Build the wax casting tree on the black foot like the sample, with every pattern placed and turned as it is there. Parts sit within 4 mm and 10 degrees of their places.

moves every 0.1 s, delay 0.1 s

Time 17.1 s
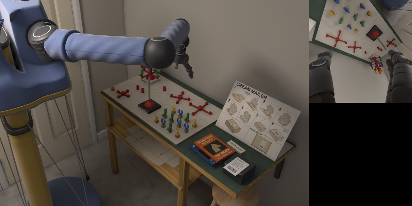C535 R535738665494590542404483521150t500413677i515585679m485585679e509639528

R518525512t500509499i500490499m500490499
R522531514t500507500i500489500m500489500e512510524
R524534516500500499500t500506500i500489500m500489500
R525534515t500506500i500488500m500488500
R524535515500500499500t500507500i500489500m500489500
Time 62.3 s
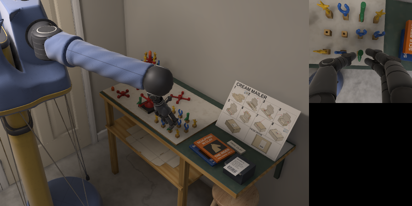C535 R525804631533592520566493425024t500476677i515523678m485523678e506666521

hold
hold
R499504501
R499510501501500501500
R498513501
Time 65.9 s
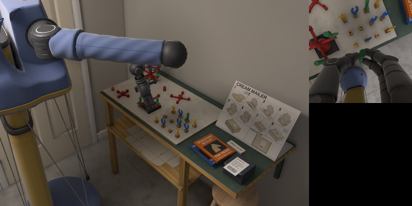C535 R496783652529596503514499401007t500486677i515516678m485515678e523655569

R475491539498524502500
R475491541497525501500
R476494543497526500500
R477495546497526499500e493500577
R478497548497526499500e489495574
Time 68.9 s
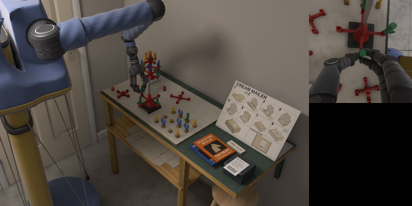C535 R482798712522593469425496434007t500486677i515516678m485515678e501648669

hold
hold
hold
R499499500t500506498i500495499m500496499
Rt500501500i500499500m500499500
Rt500499500i500501500m500502500
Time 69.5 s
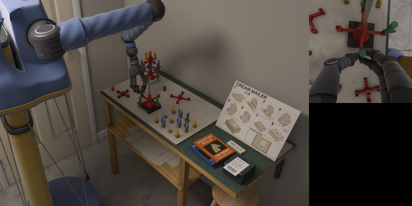C535 R482799713522593469425496434008t500486677i515517678m485515678e501649669

Rt500497500i500503500m500503500
Rt500496499i500504499m500504499
Rt500491499i500507500m500506500
Rt500493499i500504500m500504500
Rt500496500i500501500
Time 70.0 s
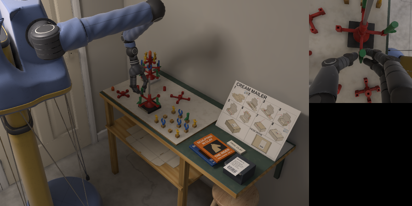C535 R482799713522593469425496434021t500478676i515522678m485521678e501649669

hold
hold
R498493501
R498483501m500501500
R503470503500499500500
R511460508500497501500e501469492
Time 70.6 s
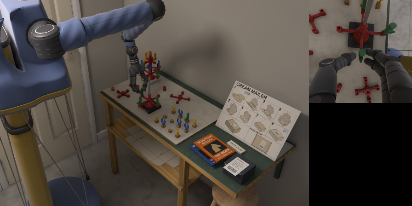C535 R482795713522593469425496434023t500476677i515522678m485522678e501644667

R523454509500493501500
R532453506501488502500
R539459498501483503500
R544466489502480504500
R546475482502478504500e515472455
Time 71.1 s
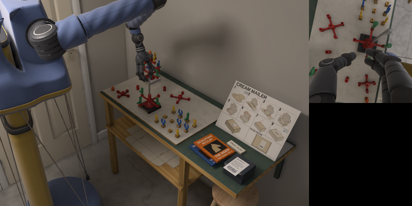C535 R497773715524594475440494420024t500476677i515522678m485523678e505625654

R547481477502477503500
R544488474502476502500
R544494471502475501500
R542499469502474500500
R540502468502474500500e513495446
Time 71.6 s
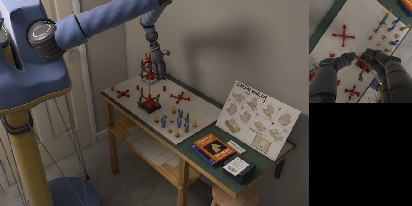C535 R522767702527596489479495402024t500476677i515522678m485523678e513615627

R539506466501474499500e511497447
R537510465501474498500e511504447
R534514464501474497500e510508446
R533517462501475497500e509510446
R530522461501476496500e508515448
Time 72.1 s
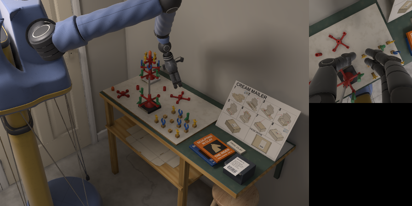C535 R543773682531595506530496405024t500476677i515522678m485523678e518616600

R526527460501477496500e507520448
R520533460501479496500e507531445
R515538461501481495500e507542443
R507544462500485495500e506548448
R499548465500489497500e504548459
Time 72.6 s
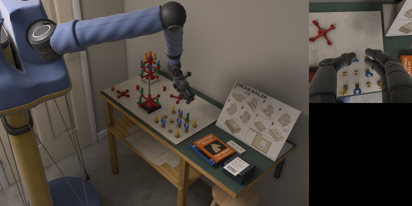C535 R554789664533593517559494420024t500476677i515522678m485523678e521631573

R494539475501494498500e502540471
R494522488501497499500e500527479
R496506497e500516488
Re500508495
hold
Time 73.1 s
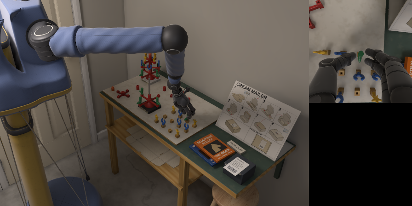C535 R552803655534592520566493425024t500476677i515522678m485523678e522643564

hold
hold
R498504499e500511494
R497509499501501501500e500519490
R497513498e499524486
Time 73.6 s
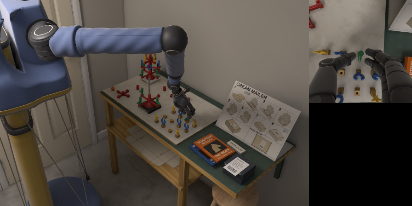C535 R552806654533592520565493424024t500476677i515522678m485523678e521646562

R498512500e499527487
R498510500e499525489
R499506500e499519491
R499502501e498515491
Re499512492
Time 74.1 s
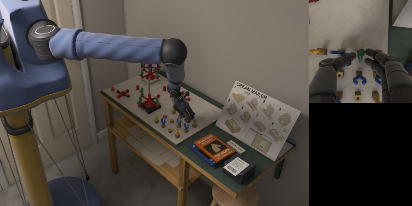C535 R552810655533592521565494424024t500476677i515522678m485523678e521656557

hold
Ri500501501
hold
Ri500502501
Rt500504500i500497500m500497500
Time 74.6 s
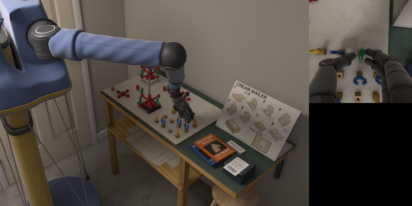C535 R552810655533592521565494424023t500476677i515521678m485523678e521657556

Rt500505500i500495500m500496500
Rt500505500i500495500m500496500
Rt500505500i500495500m500496500
Rt500505500i500495500m500496500
Rt500505500i500495500m500496500
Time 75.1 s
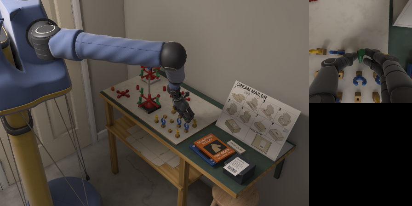C535 R552811655533592521565494424011t500483677i515516678m485517678e521657556

Rt500499500i500500499m500496501
Ri500500499m500496500
Rt500506498i500495498m500498499
Rt500511496i500492498m500497498
Rt500515495i500489497m500495497
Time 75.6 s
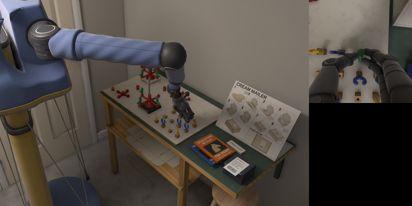C535 R552811655533592521565494424009t500484677i515515678m485514678e521657556

R499492500t500513495m500493497e498507490
R499485500i500489496e496510482
R498477501501503501500
R497472503501507503500e496506484
R493468511503516507500
